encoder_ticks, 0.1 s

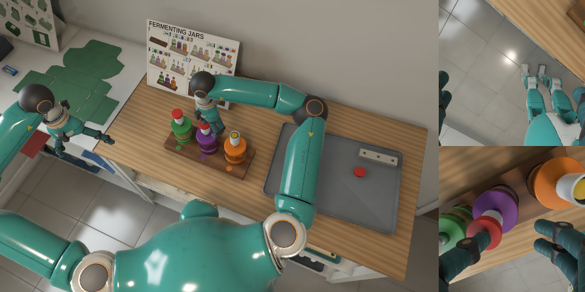R joints 104 54 -71 99 -76 95 37, 447 -107 225, 2 1 -100, -85 -52 -3, 45, tips 0 -31 144, 12 32 146, -12 31 146. L joints 112 80 -69 102 -63 108 -38, 396 272 340, 0 0 -100, 0 -100 0, 126, tips 0 75 145, 12 -74 147, -12 -74 147. Torso joints 482. Base. Camera -80 -97 1088, 46 -3 -89, -19 -98 -7
3230,2659,1245,3174,1186,3127,2472,45,0,-31,144,12,32,146,-12,31,146,3324,2959,1261,3205,1333,3278,1615,126,0,75,145,12,-74,147,-12,-74,147,482,0,0,2048

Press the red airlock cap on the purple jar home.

3242,2643,1241,3138,1207,3159,2458,56,0,-39,147,12,35,146,-12,34,146,3328,2960,1263,3204,1333,3281,1615,126,0,75,145,12,-74,147,-12,-74,147,481,0,0,2048
